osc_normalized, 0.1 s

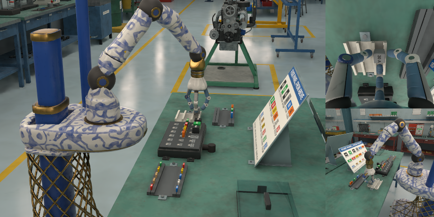R 417 276 42, 0 1 -100, 87 -50 0, 41, tips 0 -29 147, 24 14 146, -24 14 146. Base. Camera 630 -1707 705, -18 93 -32, 98 18 -1

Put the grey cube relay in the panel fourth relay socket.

[0.000, 0.000, 0.000, 0.000, 0.000, 0.000, 0.52, 0.000, 0.013, -0.006, -0.013, -0.006, -0.012, 0.013, -0.006, -0.013, 0.000, 0.000, 0.000]
